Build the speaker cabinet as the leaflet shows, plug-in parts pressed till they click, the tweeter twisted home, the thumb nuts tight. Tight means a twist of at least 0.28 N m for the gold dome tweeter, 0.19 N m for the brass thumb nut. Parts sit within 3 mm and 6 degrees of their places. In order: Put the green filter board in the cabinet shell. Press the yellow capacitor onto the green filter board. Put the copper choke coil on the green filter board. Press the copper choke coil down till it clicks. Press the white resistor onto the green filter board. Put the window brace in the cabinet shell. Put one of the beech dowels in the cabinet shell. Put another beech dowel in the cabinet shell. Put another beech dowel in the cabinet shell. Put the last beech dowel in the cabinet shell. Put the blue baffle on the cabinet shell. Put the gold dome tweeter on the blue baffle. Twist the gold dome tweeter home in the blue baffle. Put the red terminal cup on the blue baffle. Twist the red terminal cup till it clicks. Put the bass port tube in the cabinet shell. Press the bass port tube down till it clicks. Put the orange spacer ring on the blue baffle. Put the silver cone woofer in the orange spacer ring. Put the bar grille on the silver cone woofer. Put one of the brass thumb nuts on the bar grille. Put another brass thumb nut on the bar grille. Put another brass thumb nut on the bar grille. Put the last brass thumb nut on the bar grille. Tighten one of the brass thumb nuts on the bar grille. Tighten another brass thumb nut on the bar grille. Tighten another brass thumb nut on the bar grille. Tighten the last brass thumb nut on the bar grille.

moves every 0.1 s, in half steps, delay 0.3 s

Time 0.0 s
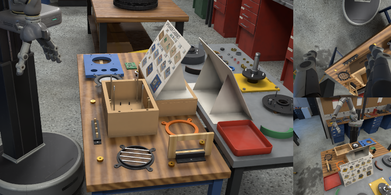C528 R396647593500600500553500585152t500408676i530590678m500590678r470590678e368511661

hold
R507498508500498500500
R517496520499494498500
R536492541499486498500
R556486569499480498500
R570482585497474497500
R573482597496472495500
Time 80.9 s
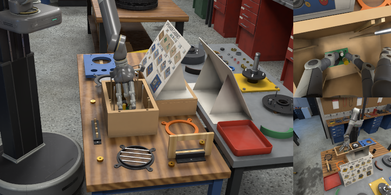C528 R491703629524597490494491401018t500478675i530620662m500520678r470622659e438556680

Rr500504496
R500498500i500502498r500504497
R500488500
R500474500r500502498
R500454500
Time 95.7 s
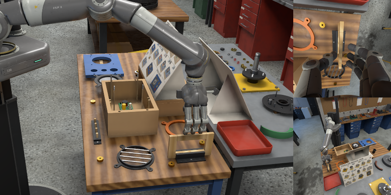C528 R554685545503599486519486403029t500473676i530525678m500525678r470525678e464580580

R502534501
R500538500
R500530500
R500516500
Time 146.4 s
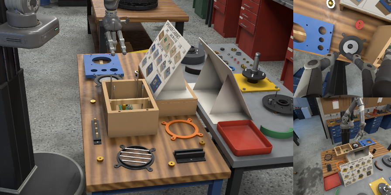C528 R460667707500600500542500409022t500476676i530624657m500522678r470625657e401519699

B500500532
B500500526
B500500519
B500500512
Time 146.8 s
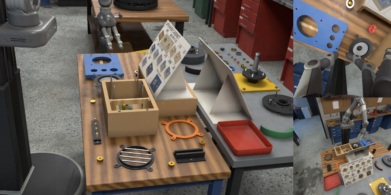C528 R452667721500600500554500416022t500476676i530624657m500522678r470625657e394519705

R501500498 B500500506
hold
hold
R508500485500502500500
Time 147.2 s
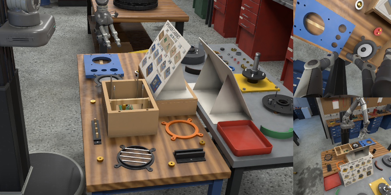C528 R448667726500600500559500420022t500476676i530624657m500522678r470625657e390519707

R517500466500506500500
R530502434499514498500
R543502408501518498500
R549504391501520498500
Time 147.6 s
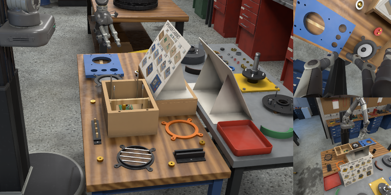C528 R448667726500600500559500420022t500476676i530624657m500522678r470625657e391519707

R548504383499522498500
R541502381499524498500
R537502380499524496500
R532504377499524496500
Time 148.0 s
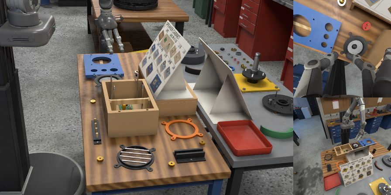C528 R457667707501600500549500413022t500476676i530624657m500522678r470625657e399518701

R529504374498524499500
R522504374498526499500
R517504376499524496500
R510502374499524496500
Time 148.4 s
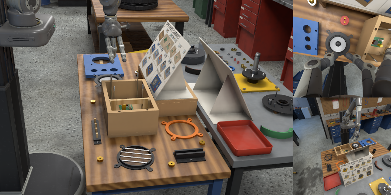C528 R465668680503600500532499405022t500476676i530624657m500522678r470625657e409517691

R505502373497524497500e535506456
R500504375497524497500
R493504375497524497500
R486508372498524499500
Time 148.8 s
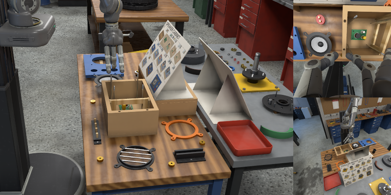C528 R469669652504600499514498401022t500476676i530624657m500522678r470625657e418517680

R483516374498524499500
R480526379497524497500
R475536382497522497500
R470544388498522499500
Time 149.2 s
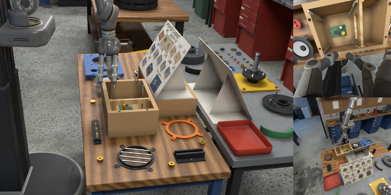C528 R468670624505600497495497400022t500476676i530624657m500522678r470625657e426519667

R469554392498522499500
R470572407497518497500
R473584425497514497500
R482586453498508499500e528558419
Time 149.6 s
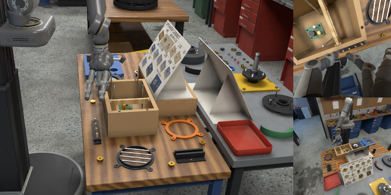C528 R463678597506600494477496403022t500476676i530624657m500522678r470625657e435526649

R492578480498504499500e520554435
R498554494e509534453
R502528499e502518472
R501514502e500508485
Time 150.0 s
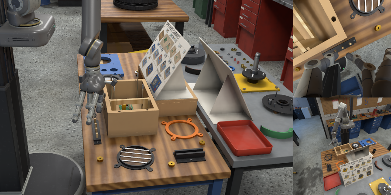C528 R457696580506600493467495406022t500476676i530624657m500522678r470625657e443538629

R501508502500500500500e500504492
Re499500496
hold
hold
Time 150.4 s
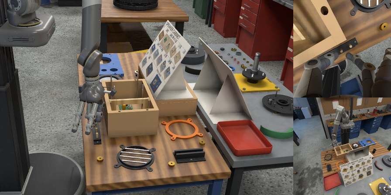C528 R456704579506599492466495406022t500476676i530624657m500522678r470625657e444544622

hold
hold
R499510498
R499522498
R501532498
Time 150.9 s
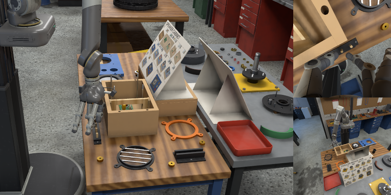C528 R457705579506599492466495406022t500476676i530624657m500522678r470625657e444544621

R502534499
R500526500
R500512500
R500506500
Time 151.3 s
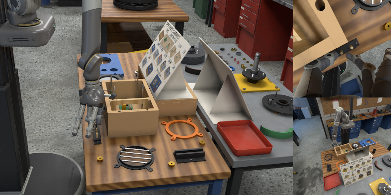C528 R457709579506599492466495406022t500476676i530624657m500522678r470625657e445547618

hold
hold
R500500500
hold
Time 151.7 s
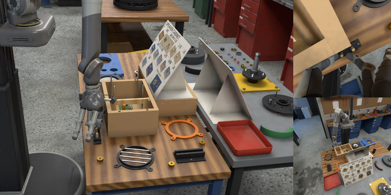C528 R457713579506599492466495406022t500476676i530624657m500522678r470625657e445550614

hold
hold
Rt500505500m500495500
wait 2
Rt500505500m500495500
Rt500505500m500495500
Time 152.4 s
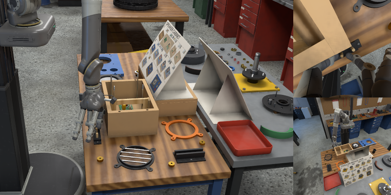C528 R457713579506599492466495406021t500477676i530624657m500521678r470625657e445550614

Rm500495500
Rt500505500m500495500
Rt500503499i500499501m500494498r500499501
Rt500507496i500495504m500488494r500496504
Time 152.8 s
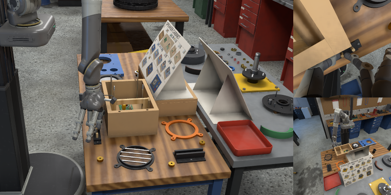C528 R457713579506599492466495406009t500483676i530624657m500515678r470625657e445550614

Rt500510495i500493506m500482491r500491507
R500494500i500493506m500483492r500491507
R500484500t500511496i500492506m500483493r500492506
R500478500i500492506r500492506
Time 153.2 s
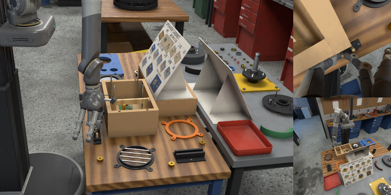C528 R457713579506599492466495406005t500484676i530622660m500513678r470623659e445550614

R500478500i500492506r500492505
R500484500i500492505r500492505
R500492500i500493505r500492505
R498496501i500496502r500492505
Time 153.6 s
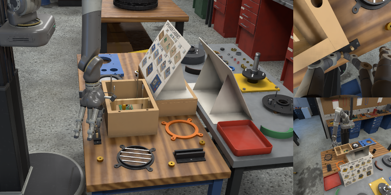C528 R457710579507599492466495406004t500485675i530613667m500513678r470612667e445548616

Ri500496502r500492504
Ri500501499
hold
Rr500496502
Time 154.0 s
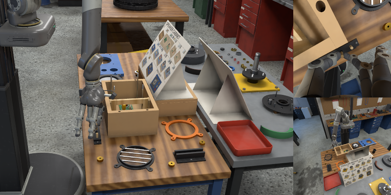C528 R457708579507599492466495406004t500485675i530606672m500513678r470602673e444546618

hold
hold
R500484500
R501464502
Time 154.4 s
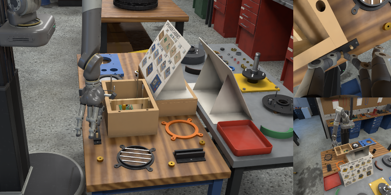C528 R457708579506599492466495406004t500485675i530603674m500513678r470597675e444546618

R504434507500502500500
R508410514500504500500
R519402534500508500500e476438593
R526406553501512502500e464436588
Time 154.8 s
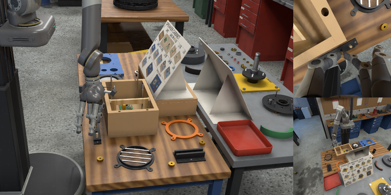C528 R457702579507599492466495406004t500485675i530603673m500513678r470595677e444543621

R534416571501518502500e458440584
R538426585501522502500e456448582
R538438597499524502500e455458578
R533450607499524502500e456464570
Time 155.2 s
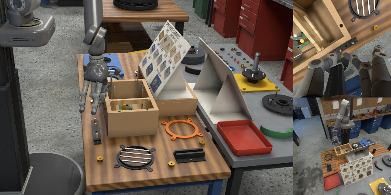C528 R461681588506599492459495409004t500485675i530603673m500513678r470595677e438530639

R526466613501526502500e462472560
R519482618501528502500e468482554
R507494621501528502500e473490563
R498500624501528502500e476498574
